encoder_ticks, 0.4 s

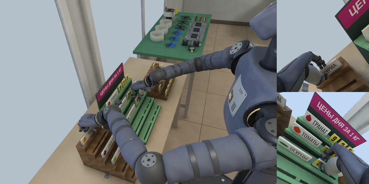R joints 36 44 -48 110 19 -76 58, 567 -224 970, 11 -2 -99, 99 -13 11, 1, tips 15 38 124, 23 54 125, 6 54 125, -10 43 56, -22 42 50. L joints 77 23 -92 74 32 -53 62, 725 89 1012, 25 8 -96, -96 16 -24, 18, tips 15 -30 124, 23 -63 125, 6 -63 125, -10 -40 66, -21 -40 59. Torso joints 802. Base. Camera 333 587 1729, 20 -74 -64, -97 -23 -4
2457,2546,1500,3300,2267,1183,2708,1,15,38,124,23,54,125,6,54,125,-10,43,56,-22,42,50,2929,2305,999,2886,2417,1447,2754,18,15,-30,124,23,-63,125,6,-63,125,-10,-40,66,-21,-40,59,802,0,0,2048

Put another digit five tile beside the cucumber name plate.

2454,2552,1504,3294,2281,1202,2700,0,16,56,117,21,45,122,5,45,121,-10,42,56,-21,41,51,2928,2305,1000,2889,2415,1445,2756,18,15,-30,124,23,-63,125,6,-63,125,-10,-41,66,-22,-40,59,802,0,0,2048
